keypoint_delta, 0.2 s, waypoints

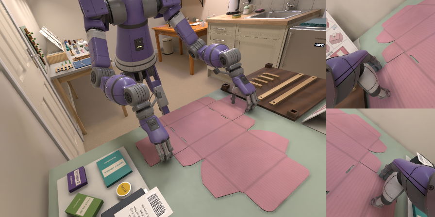R -69 464 423, -3 100 5, 51 5 -86, 64, tips 15 8 125, 21 86 125, 4 87 126, -12 86 122. L 296 464 641, -3 100 4, -51 -5 86, 63, tips 15 -8 125, 21 -86 125, 4 -87 126, -12 -86 122. Base. Camera 1261, -8 56 83, 99 14 0

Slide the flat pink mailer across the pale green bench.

R483502529500499499495501506t500500500i500498500m500497500r500500500 L483502529500499499495501506t500500500i500500500m500503500r500500500 B500500500
